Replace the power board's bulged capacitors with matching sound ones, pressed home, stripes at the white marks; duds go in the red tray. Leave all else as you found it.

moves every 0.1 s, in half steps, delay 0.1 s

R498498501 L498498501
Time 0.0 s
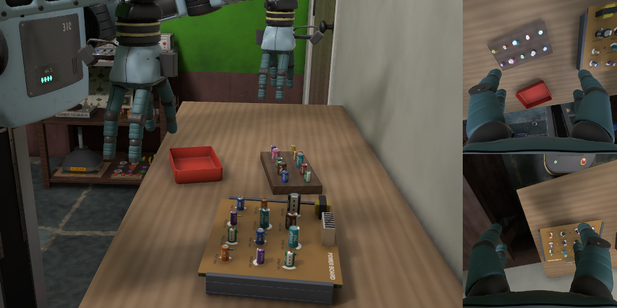C520 R469555426500600500527500596112t519434631i519566631m481566631r481434631e400511394 L525558524500600500473500404112t519566631i519434631m481434631r481566631e480513586

B500504505
B499515517
L498500505 B497531534
B495545550
B493555561
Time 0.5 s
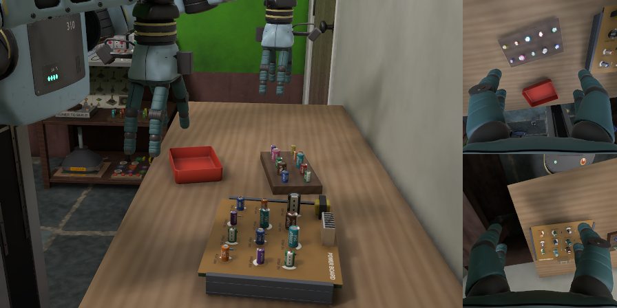C520 R474555433500600501523499597112t519434631i519566631m481566631r481434631e407511400 L526558534500600501477501403112t519566631i519434631m481434631r481566631e478513596

B492561568
B492562569
B492558565
B493549555
B495538542
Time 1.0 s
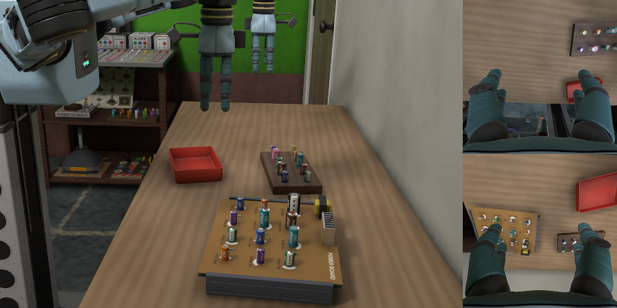C520 R493554489500600500500500600112t519434631i519566631m481566631r481434631e436511438 L521558599500600500500500400112t519566631i519434631m481434631r481566631e461513645

B498523526
hold
hold
hold
hold
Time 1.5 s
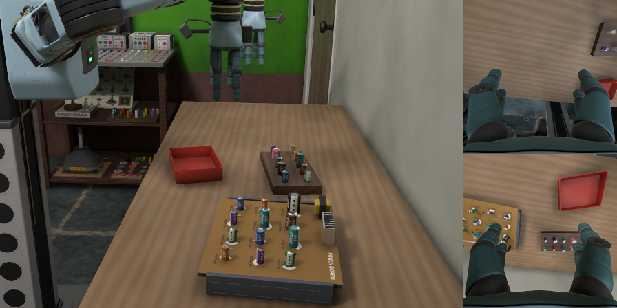C520 R497555508500600500492500600112t519434631i519566631m481566631r481434631e444511454 L516558620500600500508500400112t519566631i519434631m481434631r481566631e452513662

hold
hold
hold
hold
R498500498
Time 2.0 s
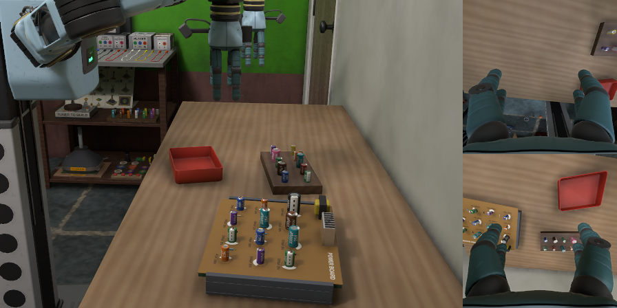C520 R497554508500600500492500600112t519434631i519566631m481566631r481434631e444511454 L515558620500600500508500400112t519566631i519434631m481434631r481566631e452513662

hold
hold
R504512487500488500500t500503500i500497500m500497500r500503500
R511528470500472500500t500512500i500488500m500488500r500512500
R521554444500450500500
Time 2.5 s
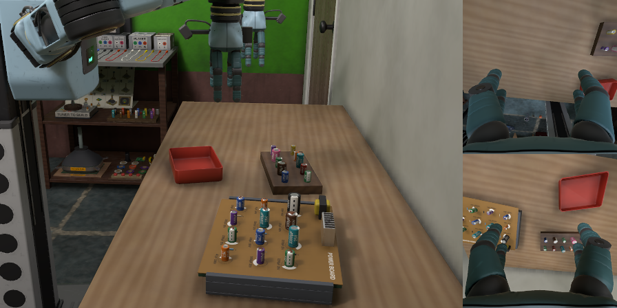C520 R497555507500600500489500599112t519436631i519564631m481564631r481436631e444511454 L515558620500600500508500400112t519566631i519434631m481434631r481566631e452513662

R527572425500434500500t500511500i500489500m500489500r500511500
R531590412500424498500t500511499i500490499m500490499r500510499
R530598408500420498500t500511500i500489500m500489500r500511500
R528604410500422498500t500511500i500489500m500489500r500511500
R525600417498428498500t500512500i500488500m500488500r500512500
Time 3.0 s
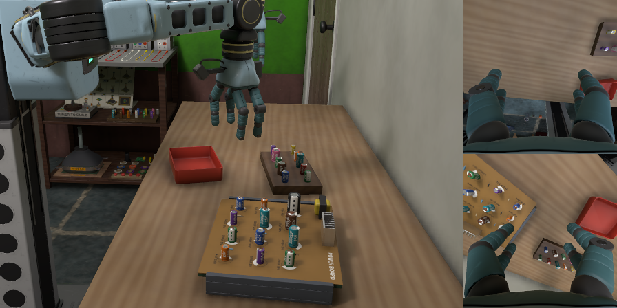C520 R504572491499600501443499582076t519455631i519547631m481547631r481453631e440519449 L515558620500600500508500400112t519566631i519434631m481434631r481566631e452513662

R518586434498444498500t500512500i500489500m500489500r500511500
R511566456498460498500t500512500i500489500m500489500r500511500
R506540477t500512500i500488500m500488500r500512500
Rt500512500i500488500m500488500r500512500
R500504498500498498500t500507500i500488500m500488500r500512500
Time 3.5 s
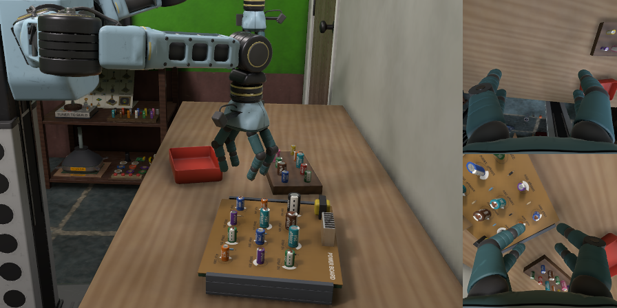C520 R507587480499600500420499559047t519470631i519533631m481533631r481467631e438525447 L515558620500600500508500400112t519566631i519434631m481434631r481566631e452513662

Rt500505500i500494500m500494500r500506500
Rt500503500i500494500m500494500r500506500
Rt500505499i500494498m500494498r500506498
Rt500513495i500481493m500481493r500519493
Rt500505499i500492498m500492498r500508498
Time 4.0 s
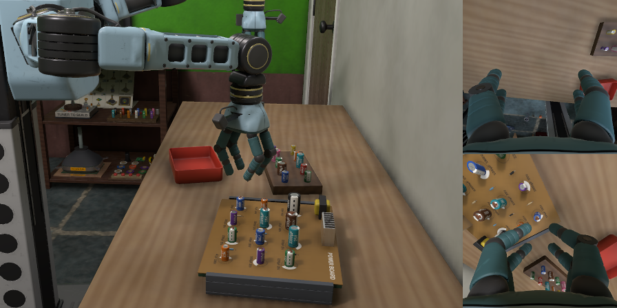C520 R507588480500600500419500559023t519481631i519520631m481520631r481480631e438525447 L515558620500600500508500400112t519566631i519434631m481434631r481566631e452513662

R496496503t500497501i500502501m500502501r500498501
hold
hold
hold
hold
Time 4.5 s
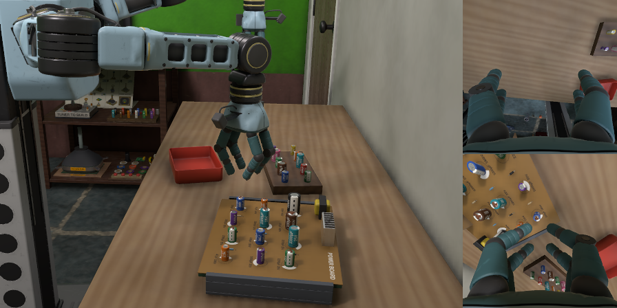C520 R507587480500600500419500559022t519481631i519519631m481519631r481481631e438525447 L515558620500600500508500400112t519566631i519434631m481434631r481566631e452513662

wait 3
R502518500
R504538497e511500506
R506558497
R504564497
R502560498
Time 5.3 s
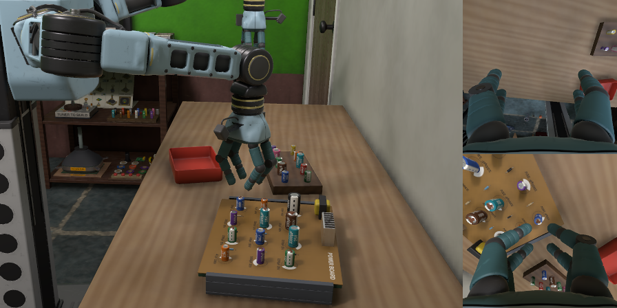C520 R508593479500600500419500559023t519480631i519519631m481519631r481481631e439525447 L515558620500600500508500400112t519566631i519434631m481434631r481566631e452513662

R498548500
R498528500
hold
hold
Rt500505500i500496500m500496500r500504500
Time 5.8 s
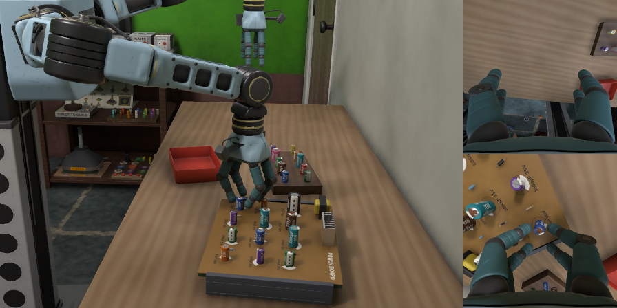C520 R509602479500600500419500559023t519480631i519519631m481519631r481481631e441527448 L515558620500600500508500400112t519566631i519434631m481434631r481566631e452513662

hold
Rt500505500i500496500m500496500r500504500
Rt500505500i500496500m500496500r500504500
Ri500496500m500496500r500504500
R496498503t500506498i500491497m500491497r500509497
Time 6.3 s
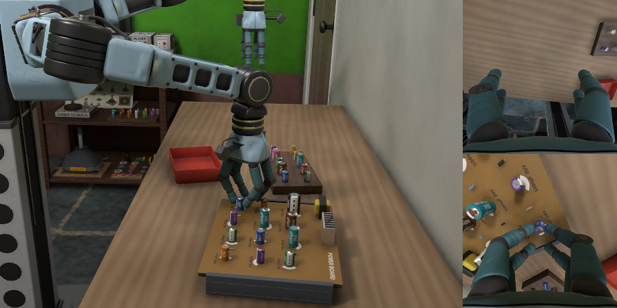C520 R509602479500600500419500559013t519486631i519515631m481515631r481485631e441527448 L515558620500600500508500400112t519566631i519434631m481434631r481566631e452513662

Rt500519489i500471483m500472484r500528484
Rt500530480i500458467m500461469r500539469
Rt500527483i500462473m500470477r500530477
Rt500526485i500463474m500472479r500528479
Rt500526485i500462473m500471478r500529478
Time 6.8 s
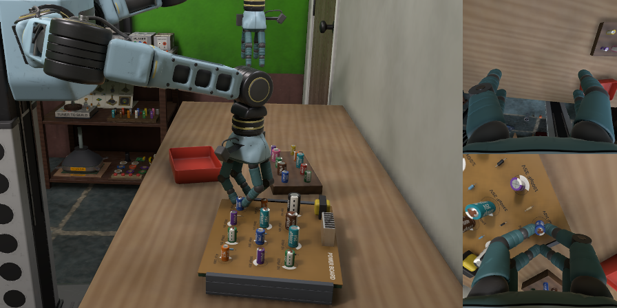C520 R509602479500600500419500559008t519488630i519512630m481505627r481495627e441528448 L516558620500600500508500400112t519566631i519434631m481434631r481566631e452513662

Rt500527484i500462472
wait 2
R498486502
R498474502
R498454502
R497434505
R489422518502494498500
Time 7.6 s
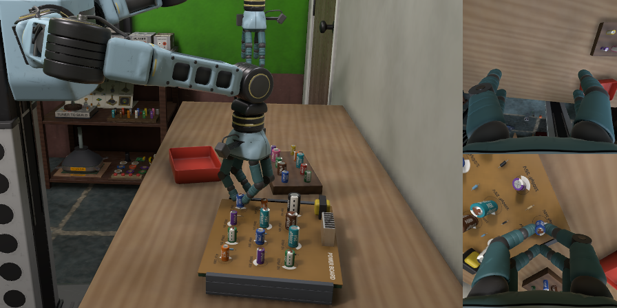C520 R509599479500600500419500559008t519488630i519512630m481505627r481495627e440527448 L516558620500600500508500400112t519566631i519434631m481434631r481566631e452513662

R481416535507486495500
R465430572518470489500
R450452605528454485500
R438472629536444486500
R435482638541440487500t500526485e483500493
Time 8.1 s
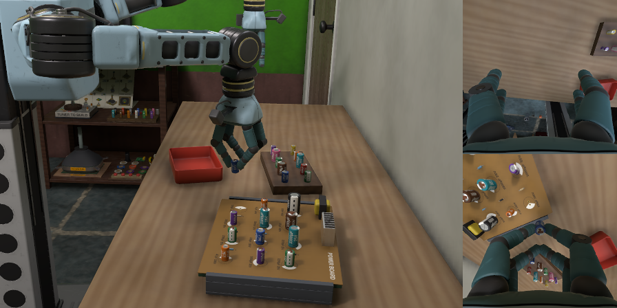C520 R505585486504600506414501550008t519488630i519512630m481505627r481495627e435526445 L516558620500600500508500400112t519566631i519434631m481434631r481566631e452513662

R435490640543440489500
R435494640545440493500
R435502638546440497500
R438508633545440501500
R446524616539448502500
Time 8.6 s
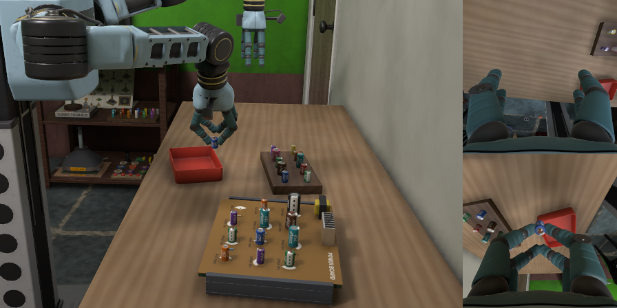C520 R492582515504593536400500510008t519488630i519512630m481505627r481495627e434526445 L515558620500600500508500400112t519566631i519434631m481434631r481566631e452513662

R457538596533458503500
R471550561523474502500
R485552531512486502500
R493540509
hold
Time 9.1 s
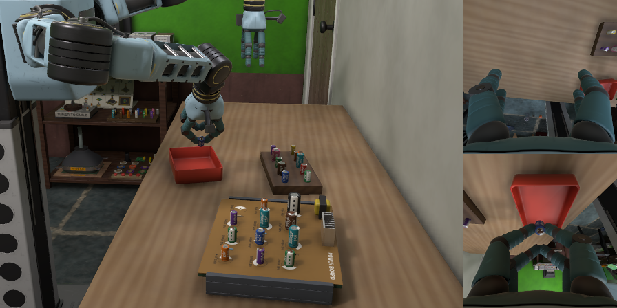C520 R483589537487582555403500478008t519488630i519512630m481505627r481495627e442529448 L516558620500600500508500400112t519566631i519434631m481434631r481566631e452513662

hold
hold
hold
hold
R496518501
R496538501
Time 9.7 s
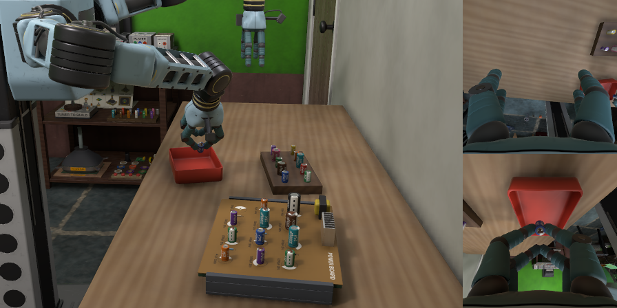C520 R483592537487582556403500477008t519488630i519512630m481505627r481495627e442530449 L515558620500600500508500400112t519566631i519434631m481434631r481566631e452513662

R494560499
R494566499e516512510
R494558499
R494544501t500520490i500469481m500477485r500523485
R496524501t500507497i500488495m500492496r500508496
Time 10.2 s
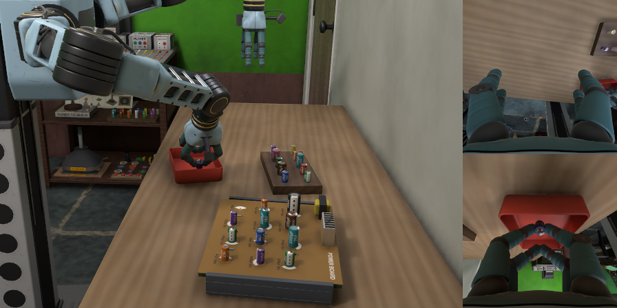C520 R482604537486582556403500477008t519488630i519512630m481505627r481495627e444532450 L515558620500600500508500400112t519566631i519434631m481434631r481566631e452513662

Rt500499500i500501500m500501500r500499500
R498502500t500497500i500503500m500503500r500497500
Rt500496500i500504500m500504500r500496500
hold
hold
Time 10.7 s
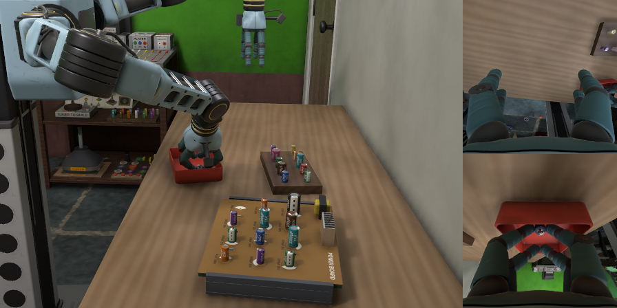C520 R482606537487582556403500477016t519484630i519516630m481508627r481492627e445533450 L515558620500600500508500400112t519566631i519434631m481434631r481566631e452513662

Rt500498500m500506502r500494502
Rt500498501i500502501m500507503r500493503
Rm500508503r500492503
Rm500506502r500494502
Rt500499500i500501500
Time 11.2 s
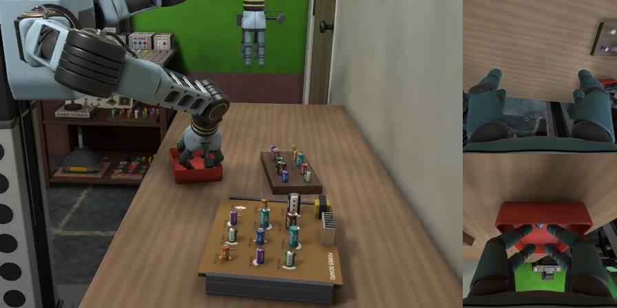C520 R482606537487582556403500477021t519481631i519519631m481516630r481484630e445533450 L515558620500600500508500400112t519566631i519434631m481434631r481566631e452513662

hold
hold
R498474500m500501500r500499500
R502448500498498500500
R519424495494488499500
R544420487489472496500
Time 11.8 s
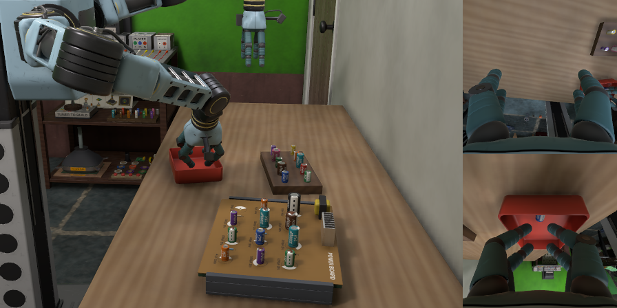C520 R482602536487582555403500477022t519481631i519519631m481519631r481481631e444532450 L515558620500600500508500400112t519566631i519434631m481434631r481566631e452513662

R585438474480450491500
R618460465471430486500
R639482460467416481500
R645496457468410475500e598480618
R644506453471410470500
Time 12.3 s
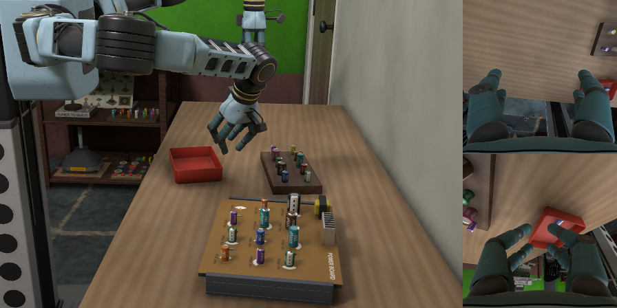C520 R500592530476590536417500444022t519481631i519519631m481519631r481481631e456527461 L516558620500600500508500400112t519566631i519434631m481434631r481566631e452513662

R636514452475416468500
R609522458481432473500
R578528469486452478500
R542522481492472487500
R518512489
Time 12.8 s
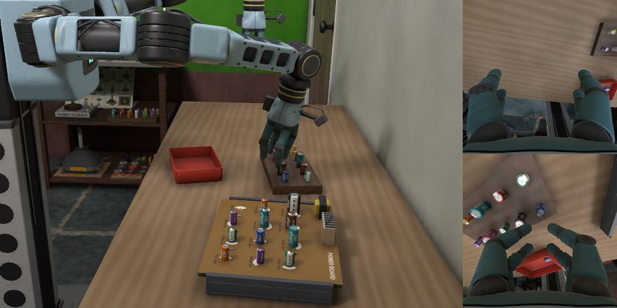C520 R527596521481598508461500408022t519481631i519519631m481519631r481481631e469527481 L516558620500600500508500400112t519566631i519434631m481434631r481566631e452514662

hold
hold
R498500500500500498500
R498500500
hold
hold
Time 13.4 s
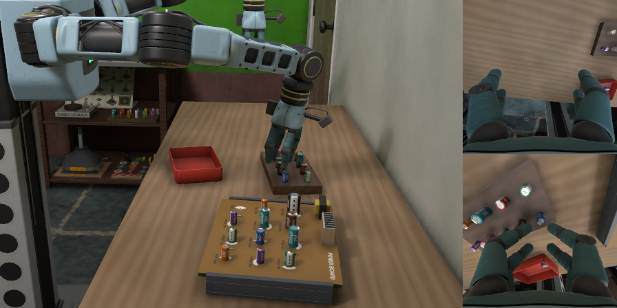C520 R528597520484598506464500407022t519481631i519519631m481519631r481481631e470528482 L515558620500600500508500400112t519566631i519434631m481434631r481566631e452514662

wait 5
R498500498
hold
hold
R496514499
R493528497
R493538497
R496536499
R496524501
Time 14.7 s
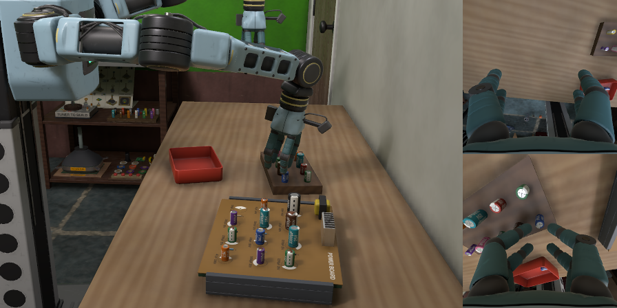C520 R528601519484598506464500407022t519481631i519519631m481519631r481481631e470529482 L515558620500600500508500400112t519566631i519434631m481434631r481566631e452514662

R496512501
hold
Rt500504500i500495500m500496500r500504500
hold
Rt500504500
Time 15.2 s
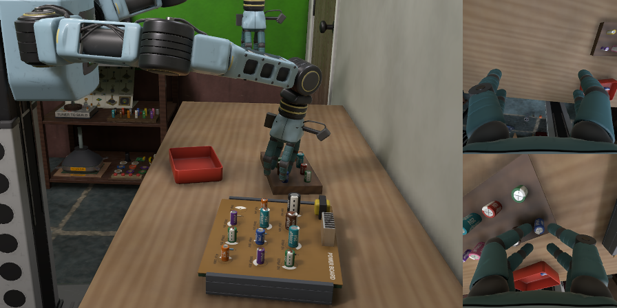C520 R528604519484598506464500407021t519481631i519519631m481519631r481481631e470531482 L515558620500600500508500400112t519566631i519434631m481434631r481566631e452514662

Rt500504500i500495500m500496500r500504500
Rt500504500m500496500r500504500
Rt500501500i500499500m500500501r500500501
Rt500515493i500476488m500478489r500522489
Rt500527483i500459470m500462472r500538472
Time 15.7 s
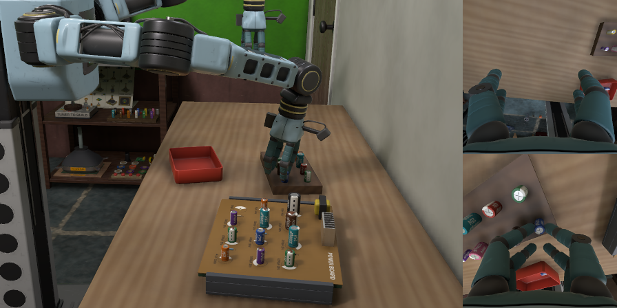C520 R528604519484598506464500407013t519486631i519514632m481513631r481487631e470531482 L515558620500600500508500400112t519566631i519434631m481434631r481566631e452514662

Rt500531479i500456463m500460466r500540466
Rt500527483i500459468m500469475r500531475
hold
Rt500527484i500458467m500468475r500532475
Ri500458466
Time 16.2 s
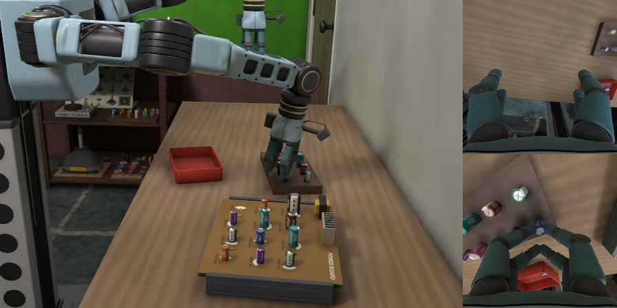C520 R528604519484598506464500407008t518488629i519512631m481505627r481495627e470531482 L515558620500600500508500400112t519566631i519434631m481434631r481566631e452514662

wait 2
R498480500i500458467m500469475r500531475
R498458500
R498428500t500526485i500459468m500469476r500531476
R493408495500502500500
R479406473500516500500
R461418443498534502500
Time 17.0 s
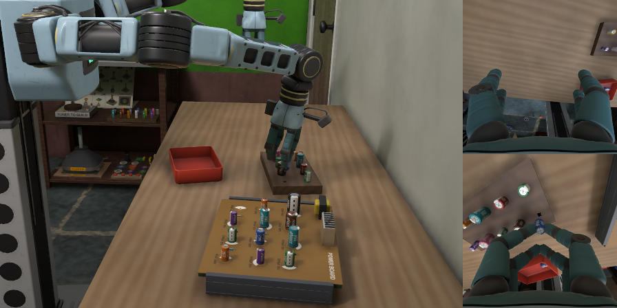C520 R528595519484599506464500407008t518488629i519512631m481505627r481495627e469527481 L515558620500600500508500400112t519566631i519434631m481434631r481566631e452514662

R441444410496554503500
R429468388495566505500e427478398
R423488374495572507500
R421500373497574507500
R423512374497574507500
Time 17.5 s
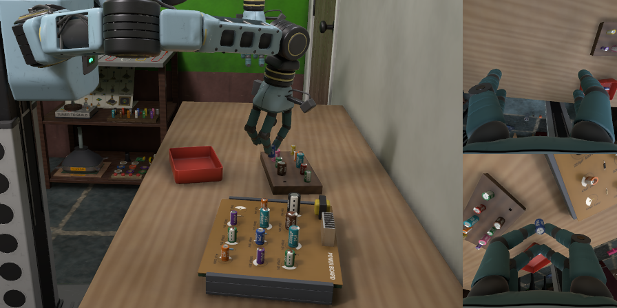C520 R517583502486599509434497425008t518488629i519512631m481505627r481495627e457521462 L515558620500600500508500400112t519566631i519434631m481434631r481566631e452513662

R429522382497568507500
R447544411497550507500
R468562448497530505500t500525486r500530476
R485570480
R493564495
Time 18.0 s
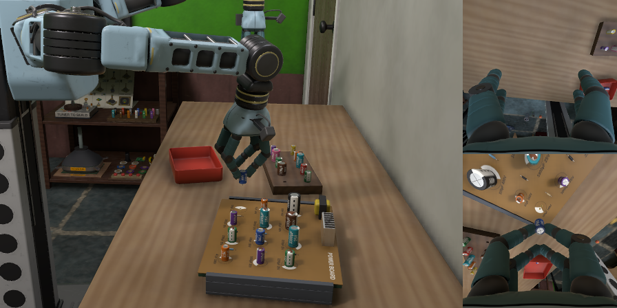C520 R505589480487598514409494460008t518488629i519512631m481505627r481495627e440525448 L515558620500600500508500400112t519566631i519434631m481434631r481566631e452513662

R498542498500502500500
R498520500
hold
Rm500470477r500530477
hold
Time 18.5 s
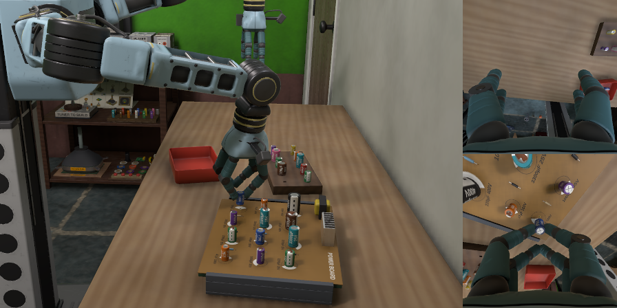C520 R504598479487598514408493462008t518488629i519512631m481505627r481495627e440527448 L515558620500600500508500400112t519566631i519434631m481434631r481566631e452513662

hold
hold
hold
hold
R498496502
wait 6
R498504500498500500500
R498508500
R498510500
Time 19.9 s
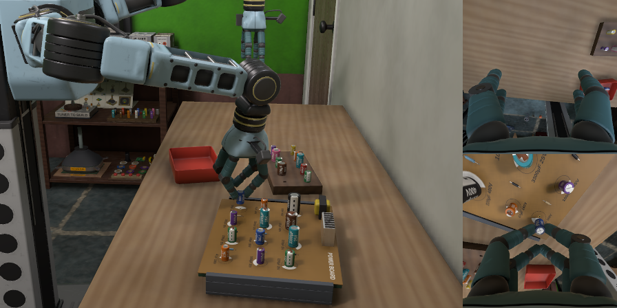C520 R504598479487598514408493462008t518488629i519512631m481505627r481495627e440527448 L515558620500600500508500400112t519566631i519434631m481434631r481566631e452513662

R498508502
R498506502
R496506501
Rt500524487
hold
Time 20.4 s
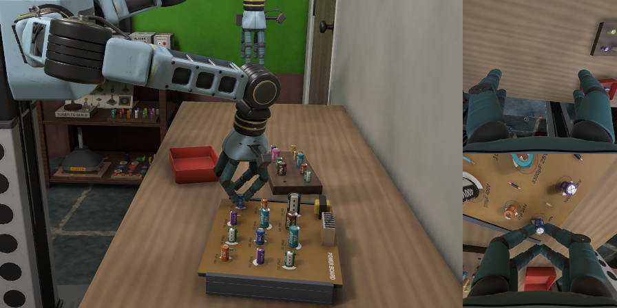C520 R504599479487598513408493462008t518488629i519512631m481505627r481495627e441528448 L515558620500600500508500400112t519566631i519434631m481434631r481566631e452513662

Ri499459467
hold
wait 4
R498506500
R498510502
R498512502
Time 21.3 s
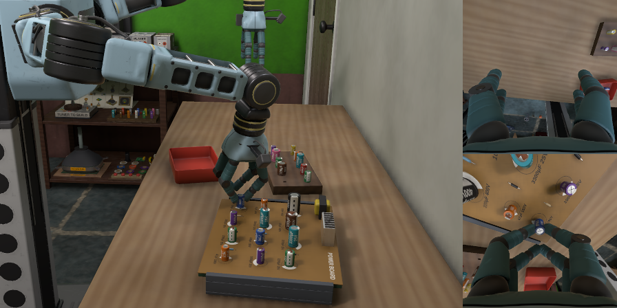C520 R504600479487598513408493462008t518488629i519512630m481505627r481495627e441528448 L515558620500600500508500400112t519566631i519434631m481434631r481566631e452513662

R496516501
R498518500t501525486i499459466m500469476r500531476
R498520500
R498524500t500528484i500459469m500469475r500531475
R498526498t500528483i500458468m500468474r500532474
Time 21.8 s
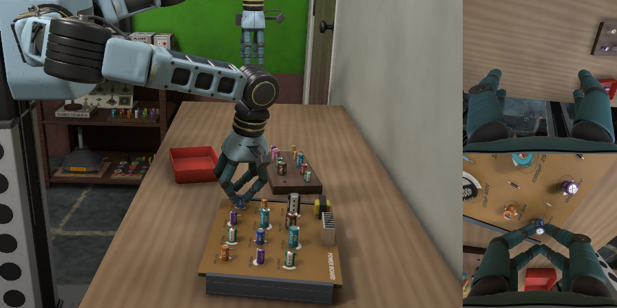C520 R504600480487598512408493462008t519488629i519512630m481505627r481495627e441528448 L515558620500600500508500400112t519566631i519434631m481434631r481566631e452513662

R496530499t500528483i500457467m500467473r500533473
R498528498
R496524499t500528483i500456465m500467472r500533472
Rt500529482i500456464m500466471r500534471
R496524501502500502500i500455463m500465470r500535470
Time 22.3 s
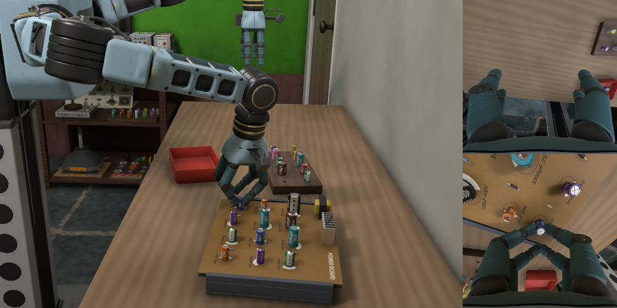C520 R504602480488599512408493462007t519489628i519513630m481505627r481495627e442528448 L515558620500600500508500400112t519566631i519434631m481434631r481566631e452513661

Rt500529481i500455462m500465469r500535469
hold
hold
R496510501t500530481i500453460m500464467r500536467
R496498501t500530480i500452458m500463466r500537466
R498494500m500463465r500537465
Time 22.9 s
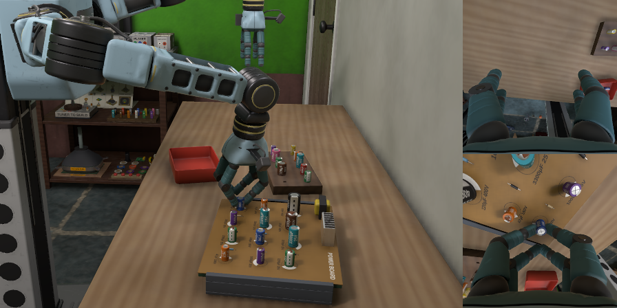C520 R505602480488599511408493462007t518490628i519513630m481505627r481495627e442528448 L515558620500600500508500400112t519566631i519434631m481434631r481566631e452514661

R498494500
Rm500463466r500537466
Ri500453459m500464467r500536467
hold
Rt500529481i500453460m500464468r500536468
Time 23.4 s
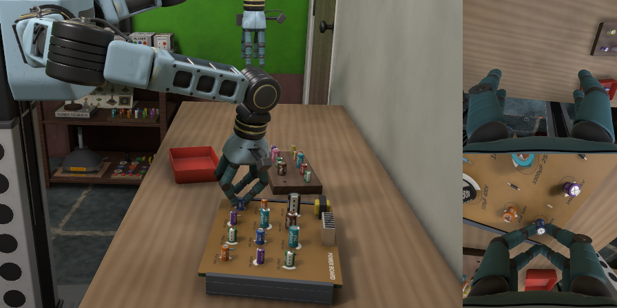C520 R505601480487598513408492462007t518490628i519513630m481505627r481495627e441528448 L516558620500600500508500400112t519566631i519434631m481434631r481566631e452513662

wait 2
Rt500516492i500472485m500479487r500521487
R496498503t500501500i500501500m500500499r500500499
Rt500498500i500502500m500502500r500498500
R496500503t500496500i500504500m500504500r500496500
Rr500498500
hold
R498500500m500502500r500498500
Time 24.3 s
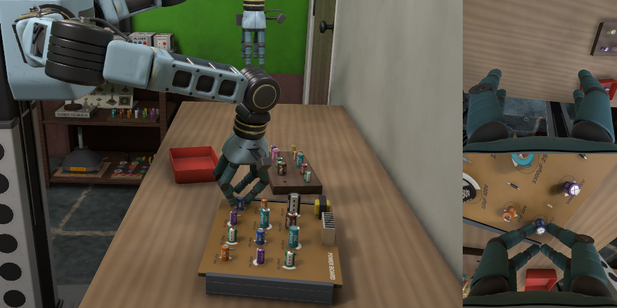C520 R504601480487598513408493462015t518486629i519517631m481508628r481492628e441528448 L515558620500600500508500400112t519566631i519434631m481434631r481566631e452513662

Rt500499501i500501500m500506502r500493502
Rt500497502m500508503r500491503
Rt500497502i500501500m500508503r500492503
Rt500497501m500506502r500494502
hold
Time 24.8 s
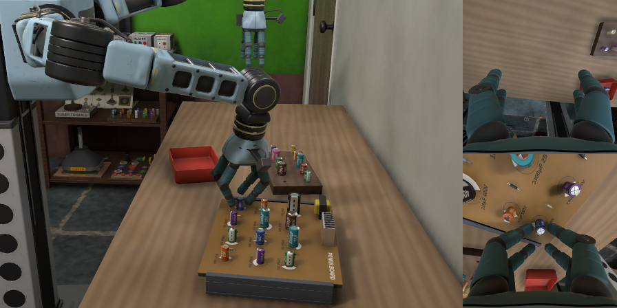C520 R504601479487598513408493462020t518482631i519519631m481516630r481484630e441528448 L515558620500600500508500400112t519566631i519434631m481434631r481566631e452513662

hold
hold
R498478502m500501500e500486502
R498456498r500499500
R495432483504504499500
R492426461508506501500
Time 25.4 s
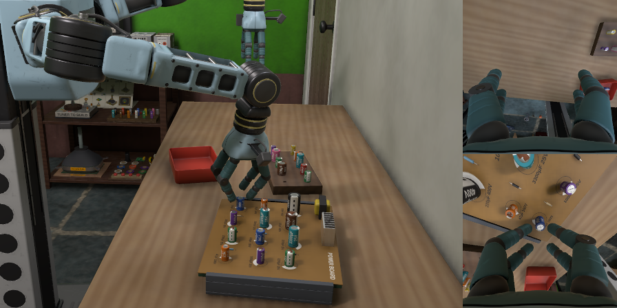C520 R505597479487598513408493462022t518481631i519519631m481519631r481481631e441527448 L516558620500600500508500400112t519566631i519434631m481434631r481566631e452513662

R487438421514510500500
R486460387520514499500
R483486367522518499500
R481502369522518499500
R484516397516514499500
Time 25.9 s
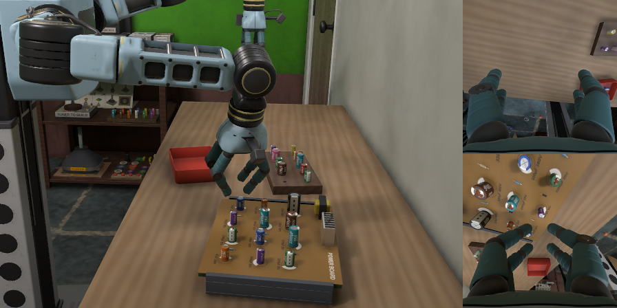C520 R502588460490596526405498470022t518481631i519519631m481519631r481481631e432527444 L515558620500600500508500400112t519566631i519434631m481434631r481566631e452513662

R489522431510510498500
R494518464
hold
R497502496500500500500
hold
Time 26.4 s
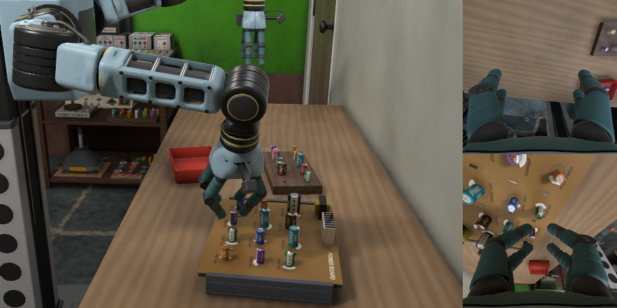C520 R501591448492594533403500476022t518481631i519519631m481519631r481481631e430529443 L515558620500600500508500400112t519566631i519434631m481434631r481566631e452513662

hold
hold
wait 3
R499518504
R499538504
R499550504
